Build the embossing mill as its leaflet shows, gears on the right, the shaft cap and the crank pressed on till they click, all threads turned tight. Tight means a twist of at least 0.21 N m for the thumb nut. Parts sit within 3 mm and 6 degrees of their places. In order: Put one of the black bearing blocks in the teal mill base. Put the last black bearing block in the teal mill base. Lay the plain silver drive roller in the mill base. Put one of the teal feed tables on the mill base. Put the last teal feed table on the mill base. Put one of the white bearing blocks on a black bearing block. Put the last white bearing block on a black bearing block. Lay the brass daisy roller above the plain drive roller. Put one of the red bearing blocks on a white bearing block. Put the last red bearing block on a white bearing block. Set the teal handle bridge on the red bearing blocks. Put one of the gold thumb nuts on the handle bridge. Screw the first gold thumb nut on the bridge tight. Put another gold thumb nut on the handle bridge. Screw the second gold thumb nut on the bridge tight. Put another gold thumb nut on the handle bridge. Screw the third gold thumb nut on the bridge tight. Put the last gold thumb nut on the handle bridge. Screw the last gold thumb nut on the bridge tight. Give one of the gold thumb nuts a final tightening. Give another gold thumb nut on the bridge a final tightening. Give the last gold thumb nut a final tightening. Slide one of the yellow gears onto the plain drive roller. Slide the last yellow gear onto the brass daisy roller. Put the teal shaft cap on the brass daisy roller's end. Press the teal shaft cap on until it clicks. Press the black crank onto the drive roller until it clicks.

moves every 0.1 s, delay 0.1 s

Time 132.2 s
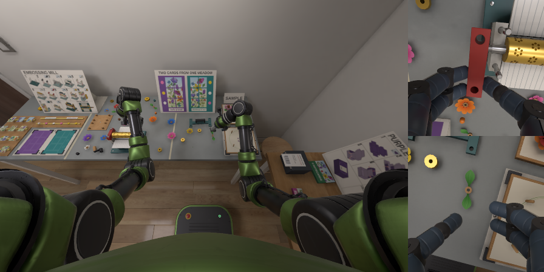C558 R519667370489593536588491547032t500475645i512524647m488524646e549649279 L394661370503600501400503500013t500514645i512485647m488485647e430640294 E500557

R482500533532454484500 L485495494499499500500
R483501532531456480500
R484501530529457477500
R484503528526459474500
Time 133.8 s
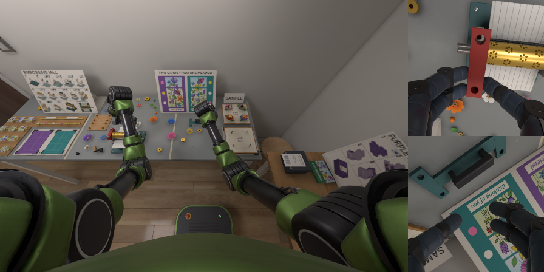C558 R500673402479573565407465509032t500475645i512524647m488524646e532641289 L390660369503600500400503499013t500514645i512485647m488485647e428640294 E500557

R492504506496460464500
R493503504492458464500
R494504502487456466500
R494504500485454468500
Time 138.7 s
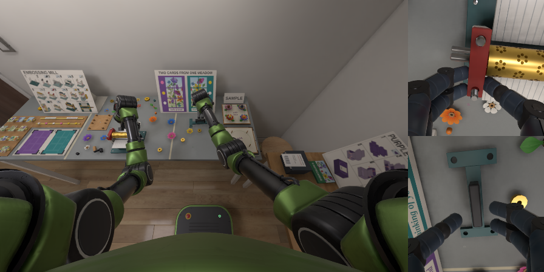C558 R493679404500600500504500400032t500475645i512524647m488524646e527626306 L390672369502600502400502500013t500515645i512485647m488485647e429643289 E500557

R499505499 Lt500501500i500501500m500501500
R498512498 Lt500502500i500499500m500499500
R499518498 Lt500503500i500497500m500497500
R500522499 Lt500504500i500496500m500496500
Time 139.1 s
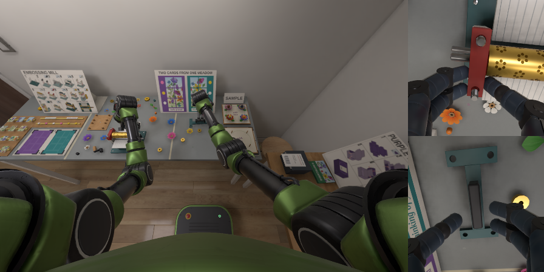C558 R492682404500600500504500400032t500475645i512524647m488524646e526625306 L390672369503600502400503500016t500517645i512483647m488483647e429643289 E500557

R501522499 Lt500506500i500494499m500494499
R501518499500501500500 Lt500507500i500496499m500496499
R501512499 Lt500507501
L501492498i500499500
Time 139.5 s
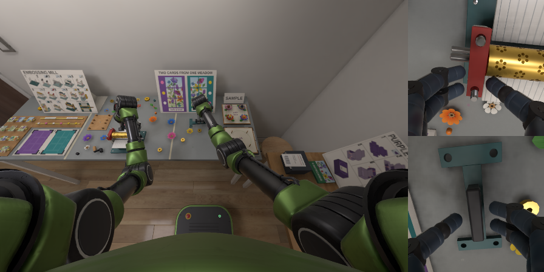C558 R492689404500600500504500400032t500475645i512524647m488524646e526625307 L390672369503600502400503500027t500523645i512479646m488478646e429643289 E500557

L501485498t500504501
R501500498 L501476499
L501473499t500499500
L501478500t500498500
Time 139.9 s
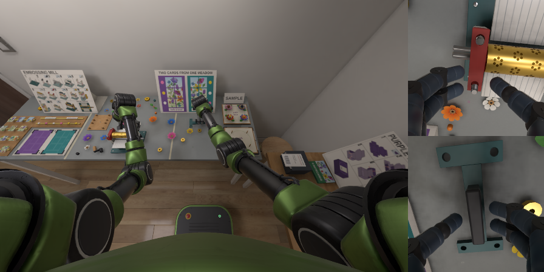C558 R492690404500600500504500400032t500475645i512524647m488524646e526625307 L390666369503600502400503499030t500525646i512478646m488478646e429642291 E500557

L501486499
Lt500498500
hold
L501499499
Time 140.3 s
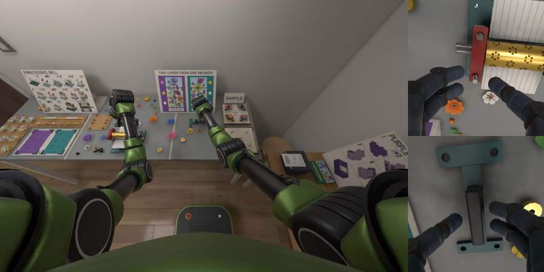C558 R492690404500600500504500400032t500475645i512524647m488524646e526625307 L390663369503600502400503499027t500523646i512478646m488478646e429641292 E500557

Rt500504500i500496500m500496500
Ri500495500m500495500
Rt500504500i500495500
Rt500504500i500495500m500495500
Rt500504500i500495500m500495500
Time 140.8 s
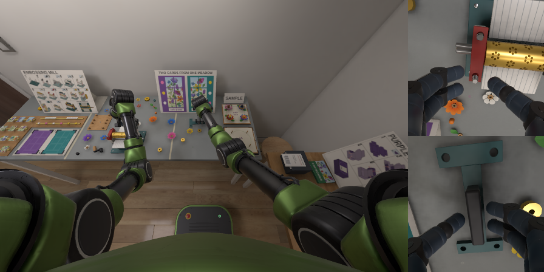C558 R492690404500600500504500400023t500479645i512519647m488519646e526625307 L390663369503600502400503499027t500522646i512478646m488478646e429641292 E500557

Rt500504500i500495500m500495500
Rt500504500i500495500m500495500
Rt500504500i500495500m500495500
Rt500505500i500498500m500498500
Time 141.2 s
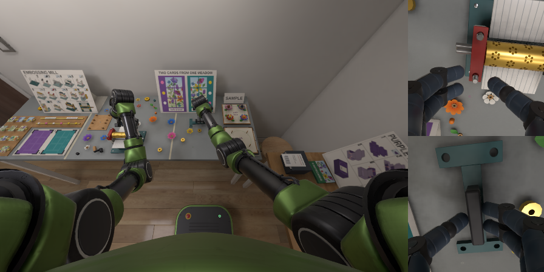C558 R492690404500600500504500400013t500484646i512514647m488514647e526625307 L390663369503600502400503499027t500522646i512478646m488478646e429641292 E500557

Rt500506498i500495498m500495498
Rt500513494i500490495m500490495
Rt500518490i500485493m500485493
Rt500517491
Rt500517492i500485494m500485494
